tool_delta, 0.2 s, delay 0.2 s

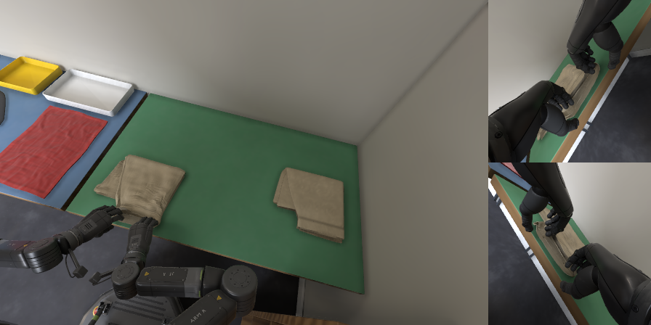R -262 860 225, 10 91 39, -25 -36 90, 29, tips 15 25 124, 21 69 125, 4 69 125, -13 69 122, -28 71 109. L -381 860 257, 9 92 39, -63 35 -69, 29, tips 14 -25 125, 21 -69 125, 4 -69 125, -13 -70 122, -28 -71 109. Base. Camera 885, 9 84 54, 99 -11 0

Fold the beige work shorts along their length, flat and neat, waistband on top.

R506484490507503500500t500499500i500500500m500500500r500500500l500500500 L506516490494503500499t500500500i500500500m500500500r500500500l500500500 B500500500
